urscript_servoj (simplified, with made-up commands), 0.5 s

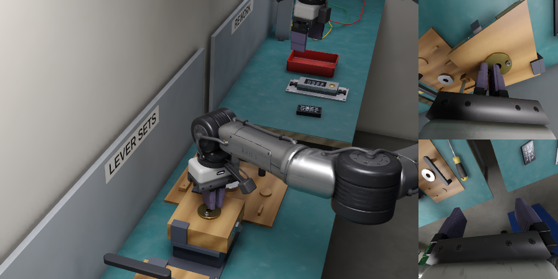R joints 114 8 -92 78 113 -97 71, 516 38 313, 0 0 -100, 0 -100 0, 94. L joints 117 74 -123 92 97 -83 168, 483 530 120, 0 0 -100, 46 89 0, 8. Torso joints 247. Camera -11 1336 861, 45 -72 -53, -84 -55 3
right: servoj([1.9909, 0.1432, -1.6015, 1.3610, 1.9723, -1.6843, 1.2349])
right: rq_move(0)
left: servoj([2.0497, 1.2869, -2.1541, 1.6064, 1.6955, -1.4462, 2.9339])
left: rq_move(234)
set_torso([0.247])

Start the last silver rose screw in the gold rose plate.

left: servoj([2.0088, 1.2946, -2.0995, 1.6063, 1.6827, -1.4610, 1.8757])
left: rq_move(255)
